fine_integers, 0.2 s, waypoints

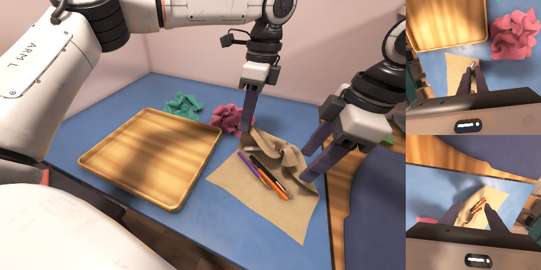R 472 -30 93, -1 12 -99, -99 -12 0, 69. L 505 136 111, -12 -2 -99, 99 12 -12, 13. Base. Head 32 42. Camera 141 44 397, 63 39 -67, 53 -85 0
47232,-3007,9265,-22896,20237,1395,6924,50473,13565,11077,-20291,-22900,1404,1317,0,0,0,5582,7334

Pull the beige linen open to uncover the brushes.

47229,-3003,9265,-22896,20236,1400,6924,51208,13540,11874,-20213,-22819,1489,965,-2,2,-4,5609,7332
